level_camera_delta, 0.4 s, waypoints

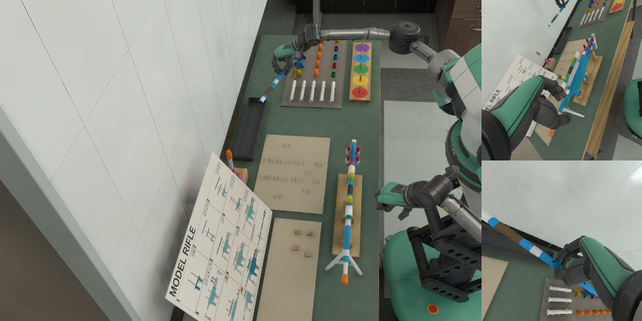R 29 1156 1512, -8 99 6, -89 -10 45, 11, tips 15 32 124, 24 59 125, 6 58 125, -10 41 61, -20 37 57. L 296 1097 767, 1 100 0, 62 -1 -78, 36, tips 15 -21 125, 24 -72 125, 6 -73 125, -10 -40 66, -22 -39 59. Base. Camera 2188, -9 74 67, 99 12 0

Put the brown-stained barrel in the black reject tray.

R500500500500500500489t501512497i499495498m499493497r500500499l501500500 L500500500500500500499t500500500i500499500m500500500r500500500l500500500 B480419578
